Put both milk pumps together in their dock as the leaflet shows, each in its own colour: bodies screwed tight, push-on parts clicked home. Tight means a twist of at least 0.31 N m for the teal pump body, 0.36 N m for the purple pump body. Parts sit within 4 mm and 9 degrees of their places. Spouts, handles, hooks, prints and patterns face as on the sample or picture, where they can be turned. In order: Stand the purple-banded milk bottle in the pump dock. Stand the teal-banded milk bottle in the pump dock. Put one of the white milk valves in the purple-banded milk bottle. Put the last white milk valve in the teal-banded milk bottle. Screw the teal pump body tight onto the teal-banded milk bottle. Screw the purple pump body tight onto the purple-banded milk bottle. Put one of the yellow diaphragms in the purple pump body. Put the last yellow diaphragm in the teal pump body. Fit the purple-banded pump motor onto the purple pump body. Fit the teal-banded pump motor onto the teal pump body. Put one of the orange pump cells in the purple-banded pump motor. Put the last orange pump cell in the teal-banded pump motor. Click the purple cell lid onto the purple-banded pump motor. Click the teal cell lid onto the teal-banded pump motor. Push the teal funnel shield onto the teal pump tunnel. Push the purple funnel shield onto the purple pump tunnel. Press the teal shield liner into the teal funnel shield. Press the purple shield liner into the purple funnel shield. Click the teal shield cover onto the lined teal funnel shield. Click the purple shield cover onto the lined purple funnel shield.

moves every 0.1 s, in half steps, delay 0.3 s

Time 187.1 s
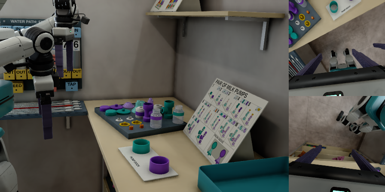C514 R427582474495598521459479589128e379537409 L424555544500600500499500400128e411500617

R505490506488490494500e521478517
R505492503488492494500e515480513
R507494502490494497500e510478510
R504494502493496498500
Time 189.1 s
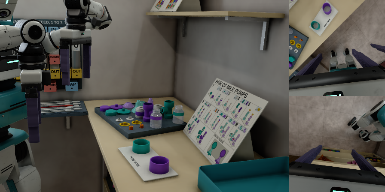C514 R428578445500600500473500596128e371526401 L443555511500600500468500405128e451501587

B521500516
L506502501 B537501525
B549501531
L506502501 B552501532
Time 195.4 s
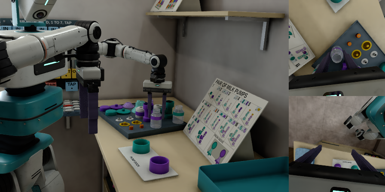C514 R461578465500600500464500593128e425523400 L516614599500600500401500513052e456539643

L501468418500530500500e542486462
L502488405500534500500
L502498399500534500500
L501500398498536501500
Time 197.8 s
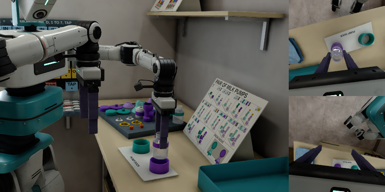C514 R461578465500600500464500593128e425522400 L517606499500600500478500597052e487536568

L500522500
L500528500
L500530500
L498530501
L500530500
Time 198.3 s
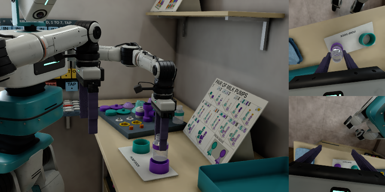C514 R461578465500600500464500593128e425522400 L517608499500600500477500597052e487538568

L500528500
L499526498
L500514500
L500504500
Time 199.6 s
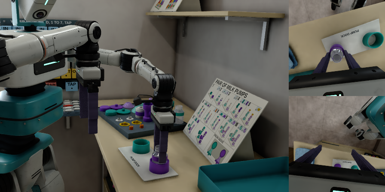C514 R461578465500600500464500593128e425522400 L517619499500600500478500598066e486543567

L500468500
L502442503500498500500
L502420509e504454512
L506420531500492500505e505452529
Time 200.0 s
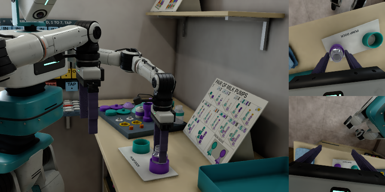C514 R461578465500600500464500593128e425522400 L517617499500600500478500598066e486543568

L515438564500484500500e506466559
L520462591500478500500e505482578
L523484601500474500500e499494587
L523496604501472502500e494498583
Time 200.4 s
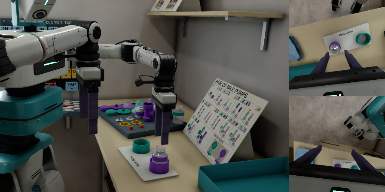C514 R461578465500600500464500593128e425523400 L518601504500600500474500596066e487535571

L523498604501472502500e489500583
L524498606501474502500e485500578
L524498606500474500500e481498576
L524498606500474500500
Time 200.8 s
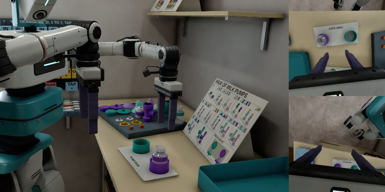C514 R461578465500600500464500593128e425523400 L523597526500600500455500589071e487532590

L526496604500474500500
L523498604501474502500
L523498604501474502500
L524498606500472500500e476496547
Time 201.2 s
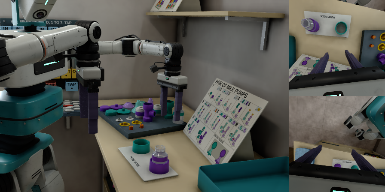C514 R461578465500600500464500593128e425522400 L529597550501600499438501578071e483532608

L524498606502472499500e475492543
L526496604502474499500
L525496603500474500500
L524498606501474502500
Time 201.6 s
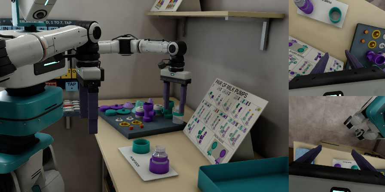C514 R461578465500600500464500593128e425523400 L534596573500600499423501564071e477533620

L524500606503474500500
L523500601502474499500
R500500500 L522502597500476500500e492494509
L519508579502480499500
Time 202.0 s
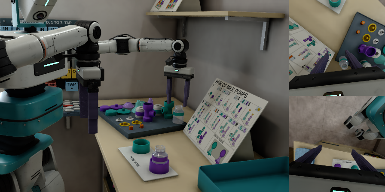C514 R461578465500600500464500593128e425523400 L540596596500600500412500547071e472533627

L513518549502486499500
L506520523
L503510508502498499500
hold
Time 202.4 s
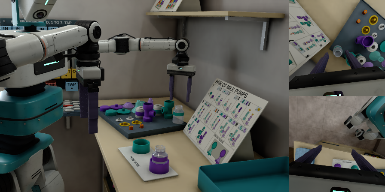C514 R461577465500600500464500593128e425522400 L544597615500600500405500531071e470533629

hold
L500518500
L498538501
L497552500
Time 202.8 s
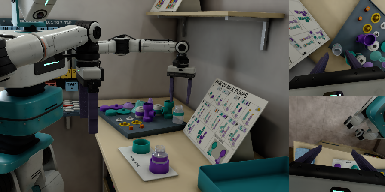C514 R461578465500600500464500593128e425523400 L545599617500600500404500530071e470534630

L499554498
L500548500
L500538500
L500522500
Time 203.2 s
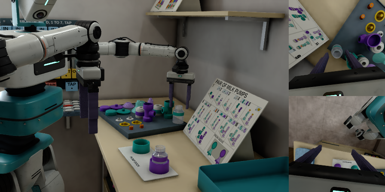C514 R461578465500600500464500593128e425523400 L544608617500600500404500530071e470536630

hold
hold
L502498499500500500473
hold
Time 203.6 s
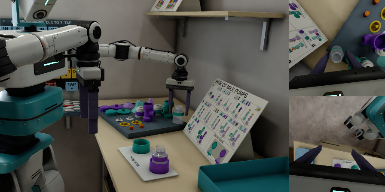C514 R461578465500600500464500593128e425523400 L544615617500600500404500530071e470540630

L500500500
hold
hold
hold
hold
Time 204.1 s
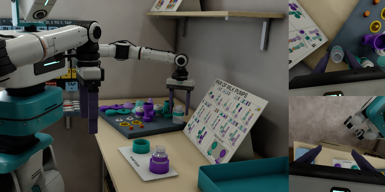C514 R461578465500600500464500593128e425523400 L545614617500600500405500530056e471540629

hold
L499482498
L495462491500504500500
L485450471500512500500
L472450451500522500500
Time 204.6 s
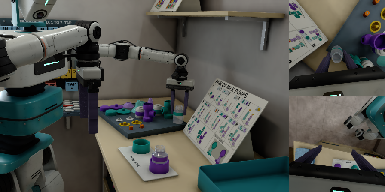C514 R461578465500600500464500593128e425523400 L544614617500600500404500530051e470540629

Re501500502 L463468433498530501500e488482514
L458488424500534503500
L456498421500534503500
L456498421498534501500
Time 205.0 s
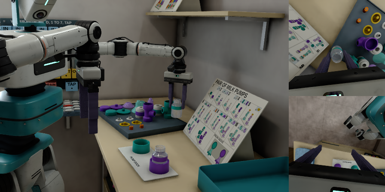C514 R461578465500600500464500593128e425523400 L540604609501600500409501541051e468537632

L456498421498536501500
L456498421498536501500
L456500421498534501500
Re500502500 L456500421498534501500e513494485
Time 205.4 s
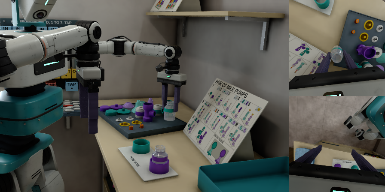C514 R461578465500600500464500593128e425523400 L530603592500600501423500564051e467535633

L456500421500536500500
L457498419500536500500
L456498421498534501500
L457498422498534501500
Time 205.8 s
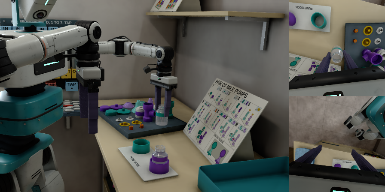C514 R461578465500600500464500593128e425523400 L520603574500600500443500582051e469535631

L457498422498536501500
L456500421500536500500e527492456
L457502422500534500500
L463504430500530500500
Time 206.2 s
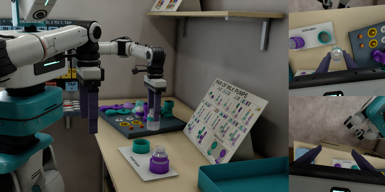C514 R461578465500600500464500593128e425523400 L510602557500600500467500594051e474535624

L473514450498522501500
L484520470498514501500
L493514488
L498504497
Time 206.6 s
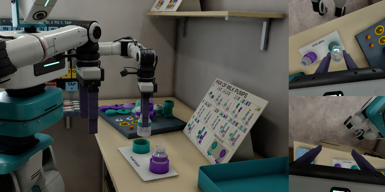C514 R461577465500600500464500593128e425523400 L501603541501600500491500600051e480534614

hold
hold
L500512500
L498524501
L498530501
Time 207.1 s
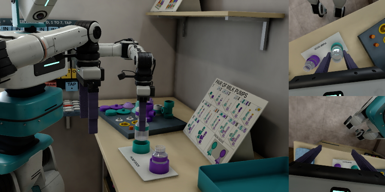C514 R461578465500600500464500593128e425523400 L500606538500600500495500600051e482536611

L501530502
L500530500
L500530500
L500528500
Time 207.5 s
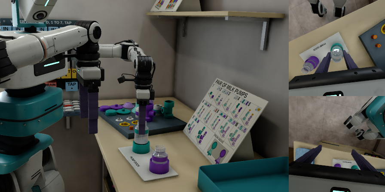C514 R461578465500600500464500593128e425523400 L500610538500600500495500600051e481538611

L500526500
L500516500
hold
hold
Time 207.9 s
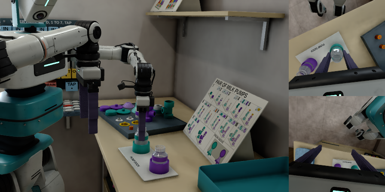C514 R461578465500600500464500593128e425523400 L500616538500600500495500600051e481541611

L500500500500500500514
hold
hold
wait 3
L500490500
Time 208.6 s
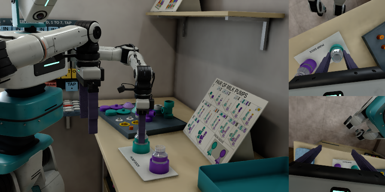C514 R461578465500600500464500593128e425523400 L500618538500600500495500600051e481542611

L500470500
L500444503e499466506
L496422508500498500500
L486426531500490500467
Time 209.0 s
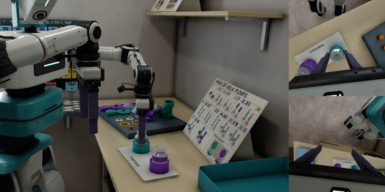C514 R461578465500600500464500593128e425523400 L500618538500600500495500600065e481542611

L475454565500480500500
L466484590500472500500
L464506597501470502500
L462518598501470502500
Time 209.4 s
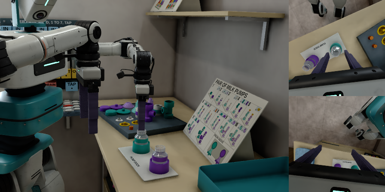C514 R461578465500600500464500593128e425523400 L498603541501600500492500600065e480535615

L462522598501470502500
L462522598501470502500
L462520598501470502500
L462520598501470502500
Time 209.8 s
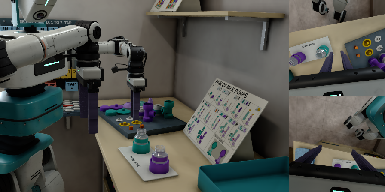C514 R461578465500600500464500593128e425523400 L491603562501600500470501595032e467535634

L462520598501470502500
L462520598501470502500
L462520598500470500500
L464522594500472500500
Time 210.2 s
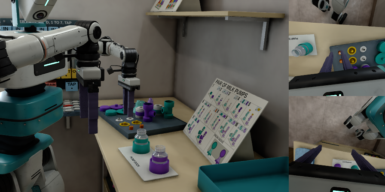C514 R461578465500600500464500593128e425523400 L483607584501600499449501586032e446537650

L466522590501472502500
L473526572501478502500e427498507
L483528544503486500500e460500504
L492522522e486500501
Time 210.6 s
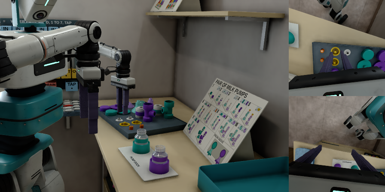C514 R461578465500600500464500593128e425523400 L475612605501600499431501572032e421536658

L499510508500498500500
hold
L500500500
hold
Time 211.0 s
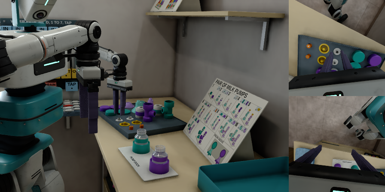C514 R461577465500600500464500593128e425523400 L470617616500600500423500564032e410536659

L499508498
L499522498
L500530500501500502500
L502530499
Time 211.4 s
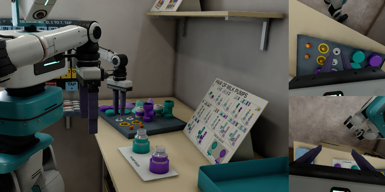C514 R461578465500600500464500593128e425523400 L471618617500600499422501563032e409536659

L502522499
L500510500
hold
hold
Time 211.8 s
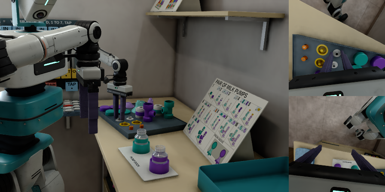C514 R461578465500600500464500593128e425523400 L471624616499600500422500563032e412535659

L500500500500500500478
hold
hold
hold
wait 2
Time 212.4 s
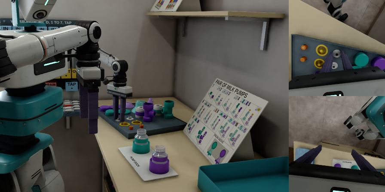C514 R461578465500600500464500593128e425523400 L471625616499600500422500563032e413535659

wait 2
L500480500
L500458497
L505438486500502500500
L512428470500506500500
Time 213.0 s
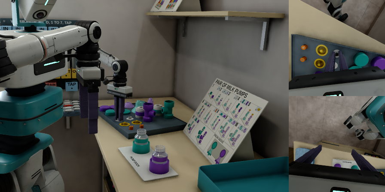C514 R461578465500600500464500593128e425523400 L471625616499600500422500563015e413535659

L523440442500510500500
L533460418501514502500
L537474408501516502500
L537482405500516500500
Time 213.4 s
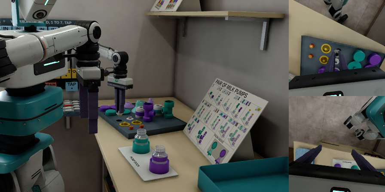C514 R461577465500600500464500593128e425523400 L472612613500600500424500565015e413535659

L539486404497516500500
Re501500502 L539486404497516500500e607494452
L539484404499516498500
L538484406499516498500
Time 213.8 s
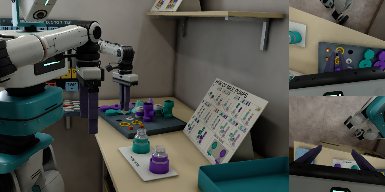C514 R461578465500600500464500593128e425523400 L479605594500600501432499573015e436537654

L538484406500516500500
L538484406500516500500
L539484404499516498500e571488422
L537484405499516498500e563486415
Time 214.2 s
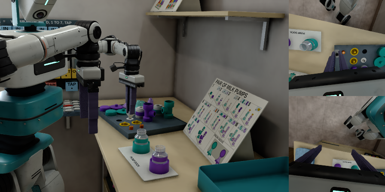C514 R461578465500600500464500593128e425523400 L488602573500600501441499581015e459535641

L537484405499516498500e555486414
L537484405499518498500
L538484406497516500500
L538486406499516498500
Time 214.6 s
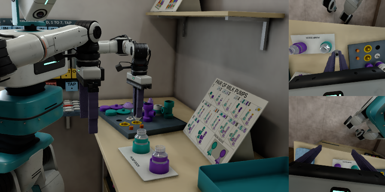C514 R461578465500600500464500593128e425523400 L496598552499600501452499588015e475533623

L538484406499516498500
L539484404499516498500
L540484405499516498500
L540488408499516498500
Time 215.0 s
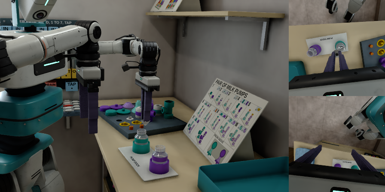C514 R461577465500600500464500593128e425523400 L504595531499600501463499593015e485531602

L536508416499516498500e498498407
L529528429499512498500e494506424
L519538460499506498500
L510538484
